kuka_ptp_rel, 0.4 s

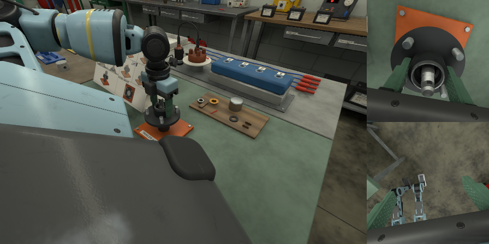R joints 10 137 42 101 134 -92 37, 444 -296 315, 0 0 -100, 0 -100 0, 110. L joints 86 119 -58 129 103 -80 40, 271 513 98, -1 0 -100, 44 -90 0, 56. Torso joints 350. Base. Head 67 42. Camera 166 78 438, 29 69 -67, 92 -39 0

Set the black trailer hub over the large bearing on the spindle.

R: PTP_REL {A1 -0.05, A2 0.13, A3 0.04, A4 -0.05, A5 0.05, A6 0.02, A7 0.04}
L: PTP_REL {A1 -0.15, A2 0.07, A3 -0.76, A4 0.06, A5 -0.37, A6 0.72, A7 -0.14}
L: GRIP(75.9)
